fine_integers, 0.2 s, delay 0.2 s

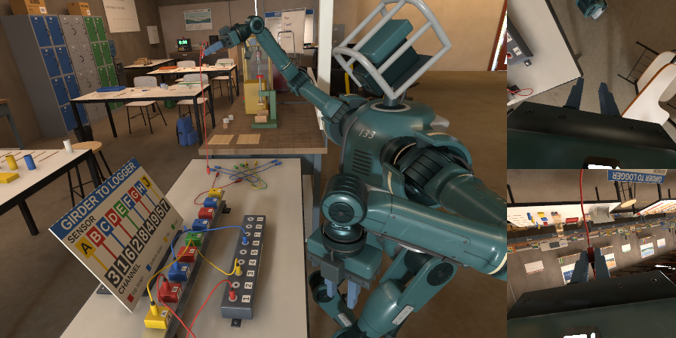R 516 -445 590, 91 16 -39, -17 99 0, 13. L 324 406 225, -7 -6 -100, -64 77 0, 29. Base. Camera 510 788 672, -10 -90 -42, -99 14 -6
51635,-44537,59024,-1712,19609,1113,1264,32362,40573,22498,10355,-28734,500,2864,0,0,0

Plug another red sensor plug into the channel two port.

51625,-44532,59019,-1712,19604,1112,23,32366,40553,22503,10355,-28734,500,2864,-6,-5,-2
